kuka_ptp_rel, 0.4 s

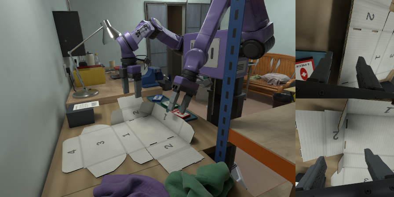R joints 117 -6 46 56 -14 -87 57, 589 12 135, 1 0 -100, -19 98 0, 80. L joints 157 -4 10 130 -51 -4 -33, 473 182 84, 42 -4 -91, 90 -7 42, 50. Torso joints 727. Base. Camera 854 630 340, -46 -82 -33, -86 50 -6

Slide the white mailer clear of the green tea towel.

R: PTP_REL {A1 -1.82, A2 -1.43, A3 1.95, A4 -2.80, A5 -1.02, A6 -1.92, A7 0.48}
L: PTP_REL {A1 0.60, A2 -0.49, A3 -1.48, A4 1.23, A5 -0.27, A6 1.72, A7 -0.06}
SET_base({forward 0.0, left 0.0, turn_left -0.44})
